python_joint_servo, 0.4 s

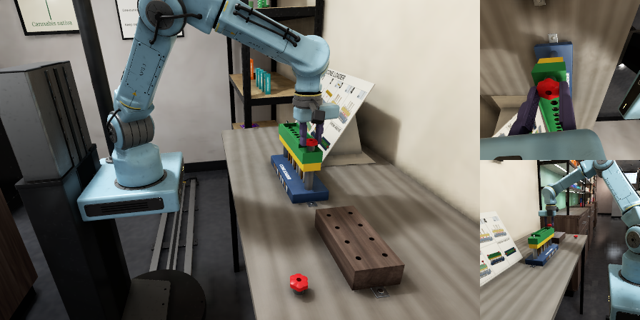R joints 55 36 44 93 -49 74 -121, 533 -231 169, -1 -1 -100, -99 -14 1, 30. Torso joints 509. Base. Camera 295 -897 428, 10 91 -40, 99 -12 -4
arm.servo_j([0.956, 0.632, 0.775, 1.626, -0.852, 1.289, -2.111])
arm.gripper.move(0.030)
torso.move(0.509)
base.move(0.000, 0.000, 0.000)

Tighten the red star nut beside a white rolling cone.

arm.servo_j([0.822, 0.575, 0.590, 1.629, -0.714, 1.231, -1.316])
arm.gripper.move(0.000)
